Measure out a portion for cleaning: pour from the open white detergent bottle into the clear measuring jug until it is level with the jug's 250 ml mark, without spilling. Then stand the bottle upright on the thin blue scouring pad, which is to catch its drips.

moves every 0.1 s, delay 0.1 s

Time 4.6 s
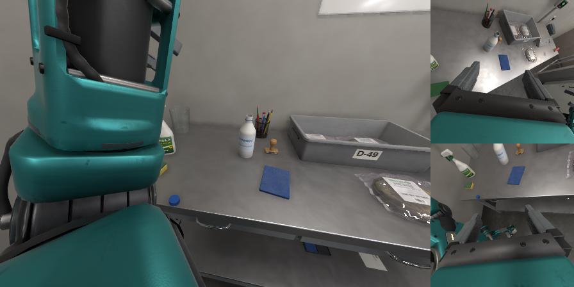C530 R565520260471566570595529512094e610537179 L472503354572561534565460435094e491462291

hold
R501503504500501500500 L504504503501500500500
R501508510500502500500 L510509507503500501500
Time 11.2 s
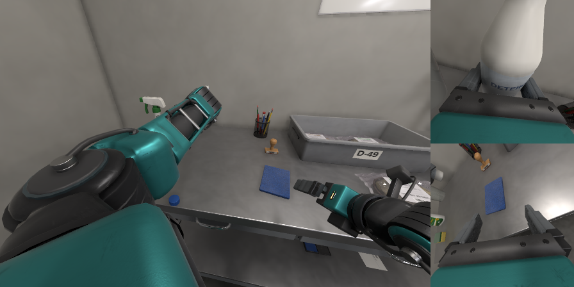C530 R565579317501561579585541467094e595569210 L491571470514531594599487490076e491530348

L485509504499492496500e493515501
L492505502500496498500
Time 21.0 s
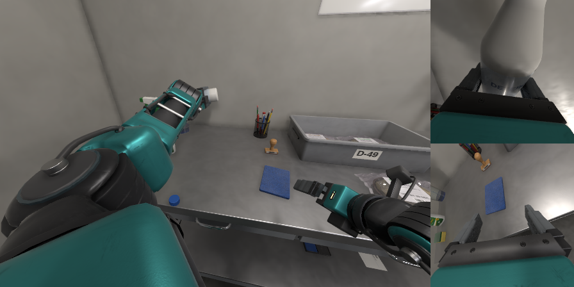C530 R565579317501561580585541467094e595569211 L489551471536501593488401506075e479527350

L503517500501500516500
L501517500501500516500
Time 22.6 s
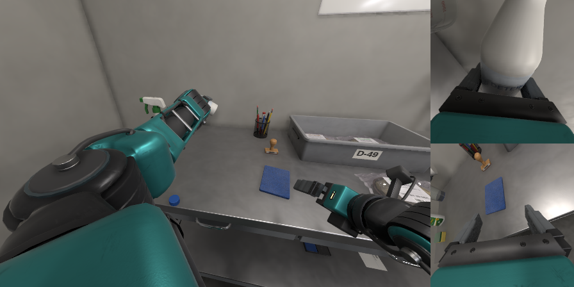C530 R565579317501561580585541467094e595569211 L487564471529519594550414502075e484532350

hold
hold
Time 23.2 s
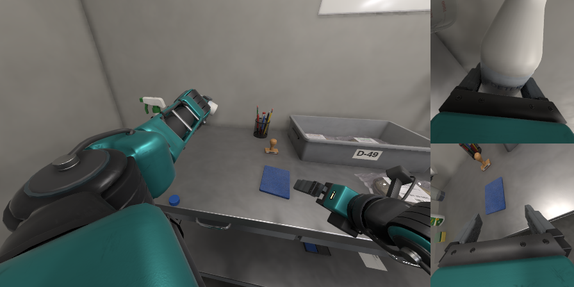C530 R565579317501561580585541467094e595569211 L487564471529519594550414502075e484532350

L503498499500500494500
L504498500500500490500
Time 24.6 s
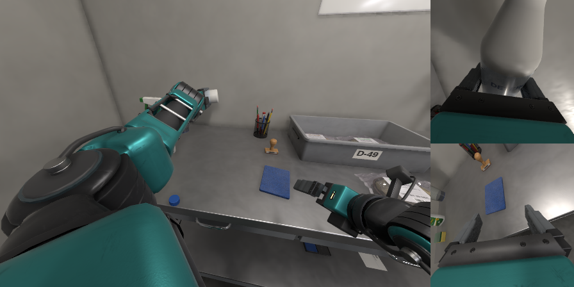C530 R565579317501561580585541467094e595569211 L489550471536499593485401505075e479527350

L498493500499500495500
hold
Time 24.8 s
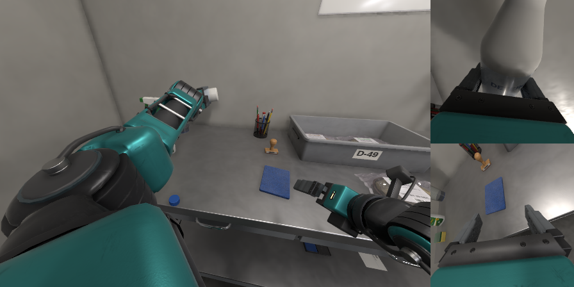C530 R565579317501561580585541467094e595569211 L489549471536498593482402505075e479527350

L500499500500500499500
hold
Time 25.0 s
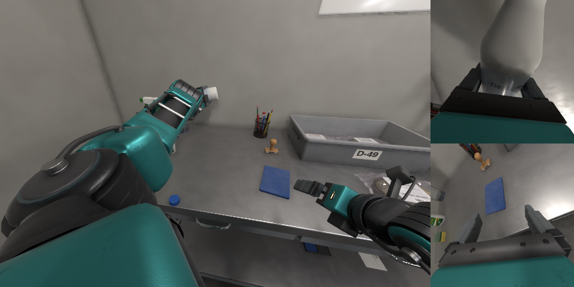C530 R565579317501561580585541467094e595569211 L488549471536498593480402506075e479527350

hold
hold
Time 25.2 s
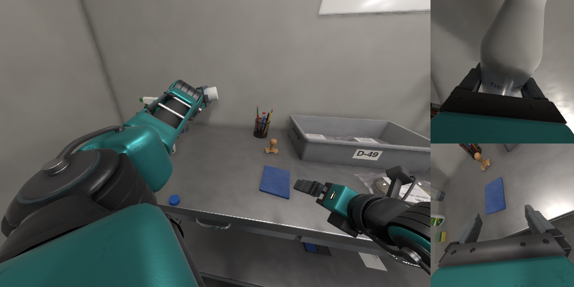C530 R565579317501561580585541467094e595569211 L489549471536498593480402506075e479527350

hold
hold
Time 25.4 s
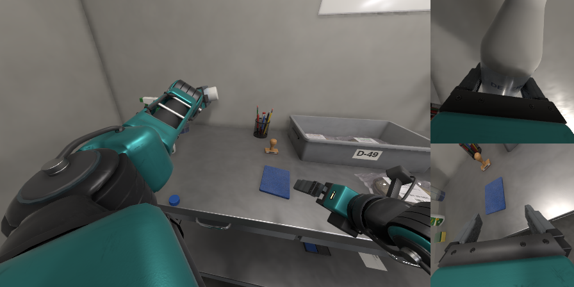C530 R565579317501561580585541467094e595569211 L489549471536498593480402506075e479527350

hold
hold
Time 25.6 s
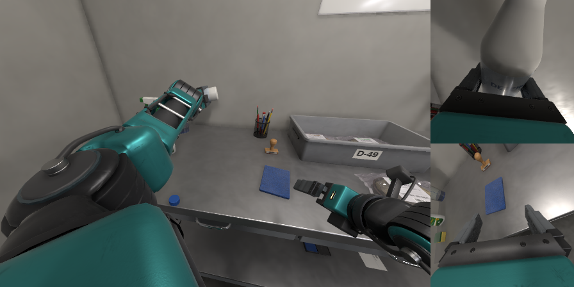C530 R565579317501561580585541467094e595569211 L489549471536498593480402506075e479527350

hold
hold
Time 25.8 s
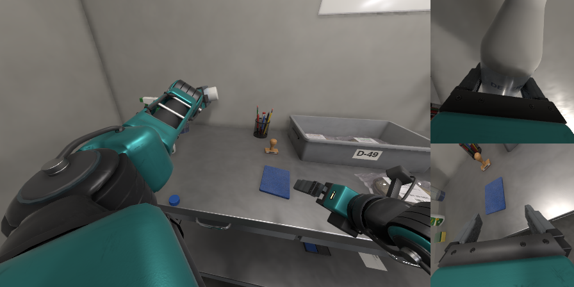C530 R565579317501561580585541467094e595569211 L488549471536498593480402506075e479527350

hold
hold
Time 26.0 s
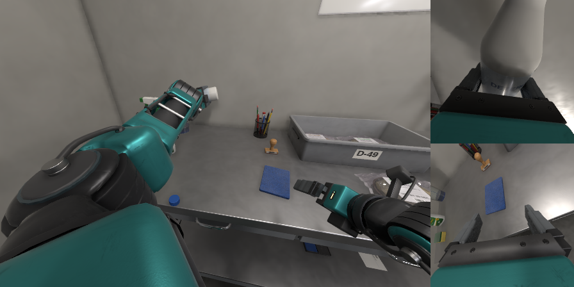C530 R565579317501561580585541467094e595569211 L489549471536498593480402506075e479527350

hold
hold
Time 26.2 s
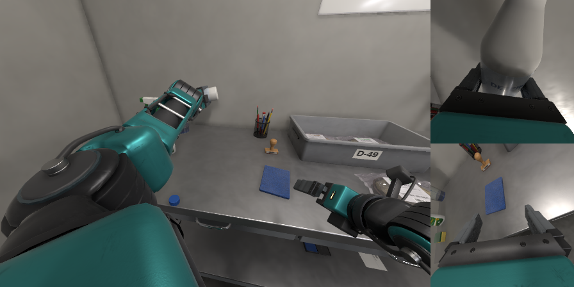C530 R565579317501561580585541467094e595569211 L489549471536498593480402506075e479527350

hold
hold
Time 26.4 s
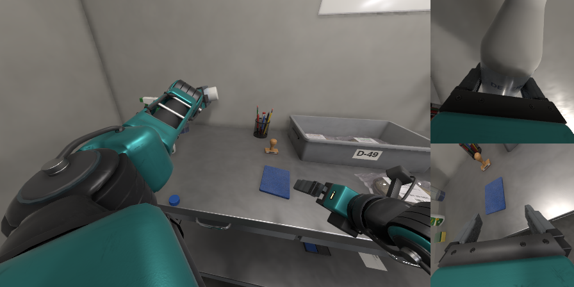C530 R565579317501561580585541467094e595569211 L489549471536498593480402506075e479527350

hold
L500501500500500502500
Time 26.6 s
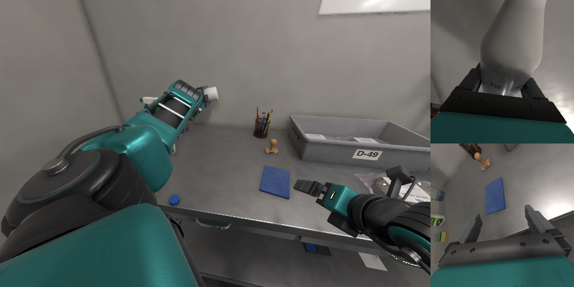C530 R565579317501561580585541467094e595569211 L489549471536498593480402506075e479527350

L502508500501500508500
L504516499501500514500
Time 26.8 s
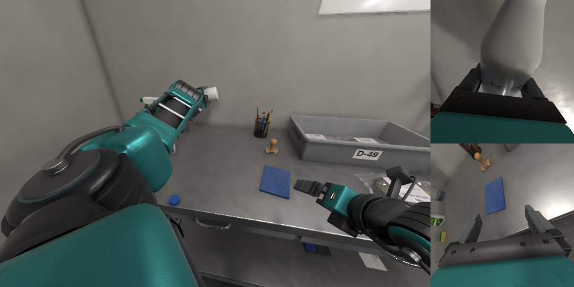C530 R565579317501561580585541467094e595569211 L489550471536500593485401505075e479528350

L503519499501500516500e503506500
L502517500501500517500e501506500
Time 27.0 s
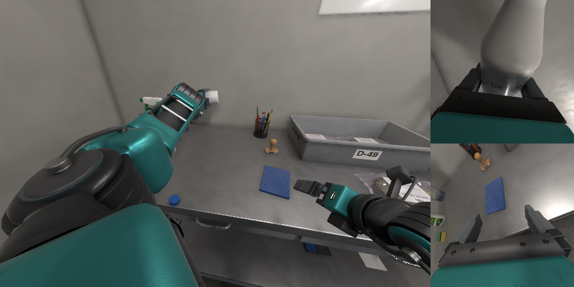C530 R565579317501561580585541467094e595569211 L490554471536503593495400505075e480528350

L500515500500500517500
L500513500500500517500
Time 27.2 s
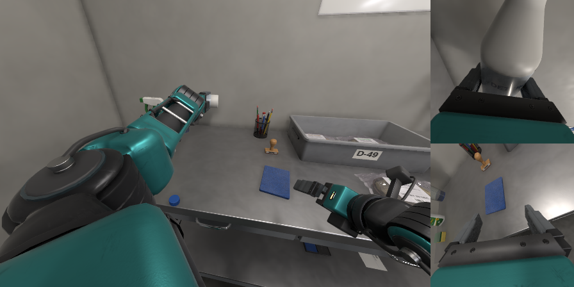C530 R565579317501561579585541467094e595569211 L490557471535507593508400504075e480530350

L499511500501500517500
L498510500501500516500
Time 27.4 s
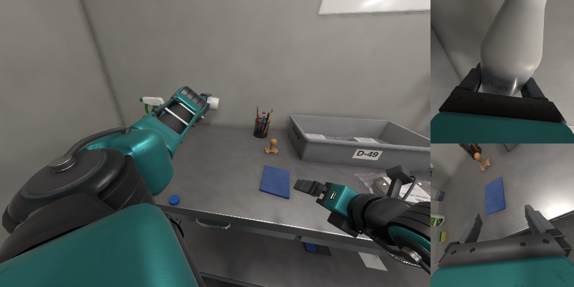C530 R565579317501561580585541467094e595569211 L490560471534511593521402504075e481531350

L496507500501500516500
L495505500501500516500
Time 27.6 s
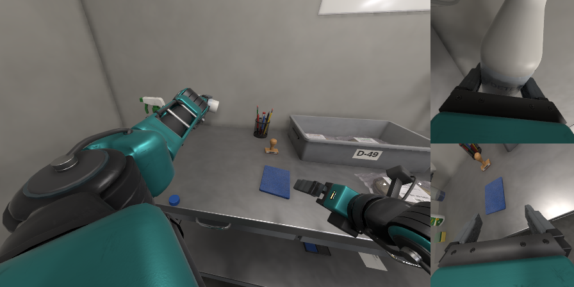C530 R565579317501561580585541467094e595569211 L489563471532515594536407503075e482532350

L496503500501500513500
L497501500501500510500
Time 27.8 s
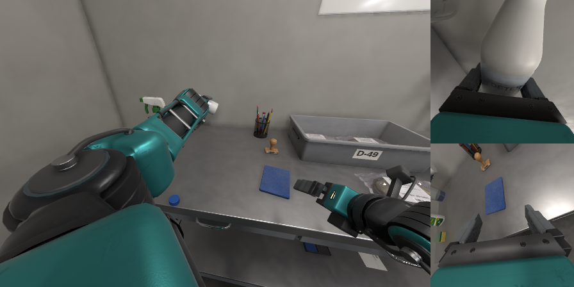C530 R565579317501561580585541467094e595569211 L488563471531518594544410502075e483532350

L498500500
hold
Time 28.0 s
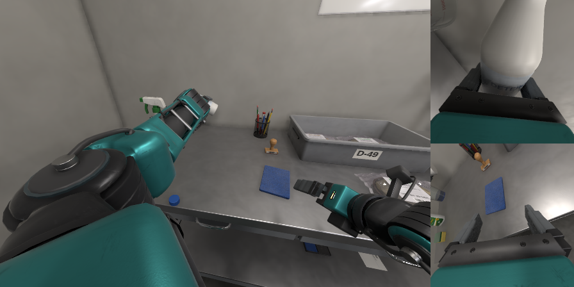C530 R565579317501561580585541467094e595569211 L487564471529519594550413502075e483532350

hold
hold
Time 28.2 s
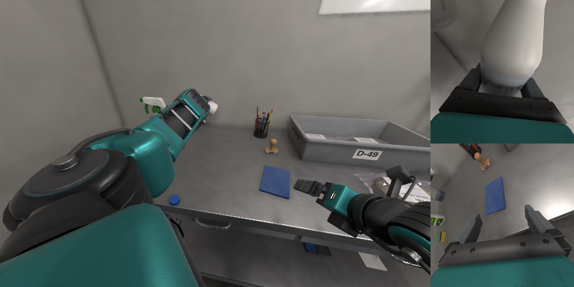C530 R565579317501561580585541467094e595569211 L487564471529519594550413502075e483532350

hold
hold
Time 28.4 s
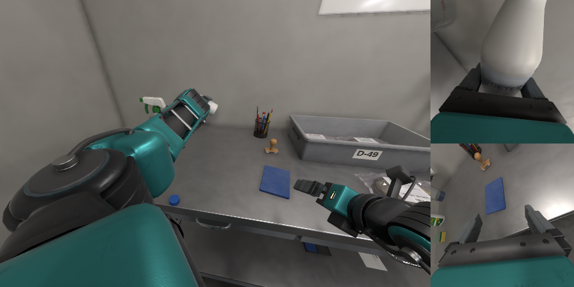C530 R565579317501561580585541467094e595569211 L487564471529519594550413502075e483532350

hold
hold
